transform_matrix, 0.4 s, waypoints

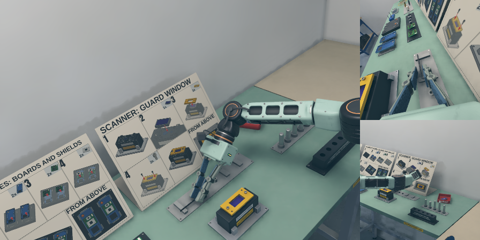R 608 117 29, -13 77 -62, 99 6 -13, 18. Camera 27 461 793, 71 -41 -57, -59 -79 -16
matrix: 0.063 0.989 -0.130 0.608 0.635 0.061 0.770 0.117 0.770 -0.132 -0.625 0.029; gripper: 0.018

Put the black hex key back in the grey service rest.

matrix: 0.090 0.992 -0.085 0.602 0.639 0.008 0.769 0.116 0.764 -0.124 -0.634 0.060; gripper: 0.058
